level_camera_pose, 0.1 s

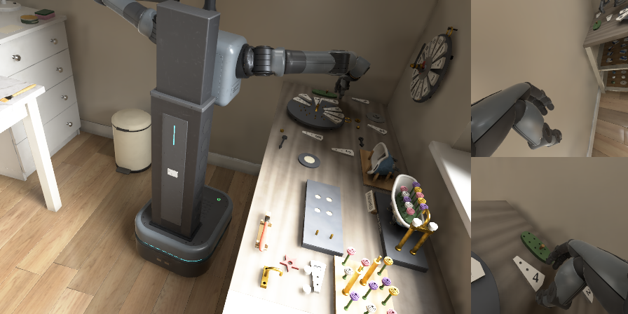R 664 705 1603, 1 100 -1, 5 1 100, 54, tips 17 12 123, 27 82 124, 6 82 125, -13 40 67. L -194 578 1818, 0 100 1, -78 1 -62, 40, tips 17 -18 124, 26 -75 125, 6 -75 125, -13 -40 67. Base. Camera 1530, 9 60 80, 99 -15 0
R666676651501600499505501600054t500500500i500500500m500500500r500500500 L451645705500600501422501438040t500500500i500500500m500500500r500500500 B500500500

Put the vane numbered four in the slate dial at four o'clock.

R665680652501600499505501600055 Lr500499500
